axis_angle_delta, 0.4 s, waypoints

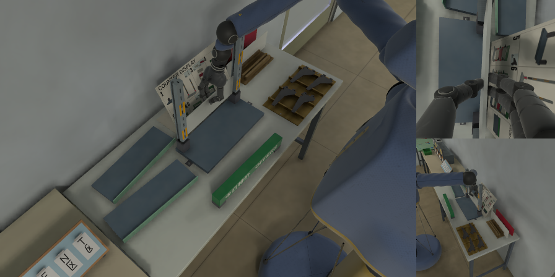R 802 -79 188, 10 19 -98, 99 1 10, 2, tips 0 -14 177, 15 11 178, -15 11 178. Base. Camera 87 741 1399, 38 -43 -81, -76 -65 -1

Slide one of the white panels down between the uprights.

position: 0.0 0.0 0.0; gripper: 1.3; thumb: 0.0 -0.7 0.0; index: 0.0 0.7 0.0; middle: 0.0 0.7 0.0
base: 0.0 0.0 0.0
